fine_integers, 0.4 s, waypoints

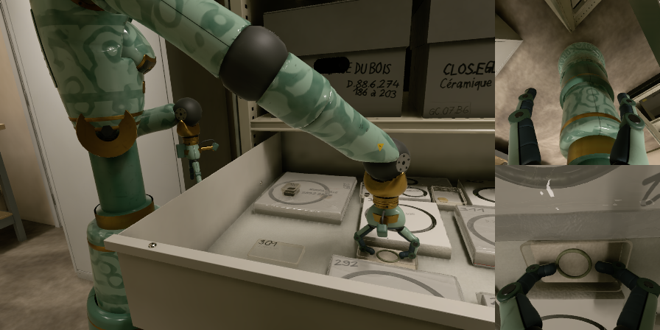R 402 -336 8, 4 -3 -100, -70 71 -5, 36, tips 0 -25 84, 0 21 84. L 170 49 69, 0 0 -100, 0 -100 0, 83, tips 0 50 96, 0 -49 97. Camera 41 -682 323, 33 90 -29, 93 -36 -7
40173,-33559,845,-11881,28812,-706,3602,0,-2548,8392,0,2144,8363,17011,4895,6950,-31391,-2,55,8320,0,4966,9636,0,-4935,9670

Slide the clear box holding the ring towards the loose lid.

36858,-30577,598,-11448,29132,-265,4288,0,-2739,8393,0,2622,8539,16979,4852,6970,-31386,2,50,8320,0,4966,9636,0,-4935,9670
